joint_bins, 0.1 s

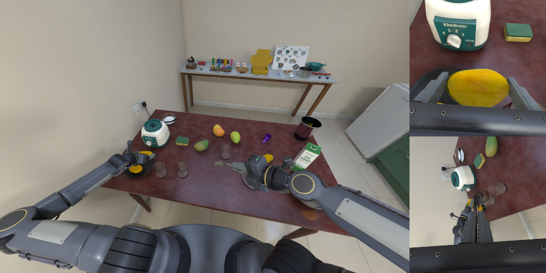R joints -41 -20 -22 142 20 17 32, 332 -78 1146, 54 63 -55, -33 -45 -83, 2. L joints 86 70 73 104 67 -28 25, 533 431 885, 74 -7 -67, -10 -99 0, 95. Torso joints 568. Base. Head 6 46. Camera 52 9 1584, 69 7 -72, 10 -100 0

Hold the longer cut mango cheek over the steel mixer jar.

129 128 129 128 128 128 129 1 129 125 135 140 123 119 140 217 128 128 128 128 128 128
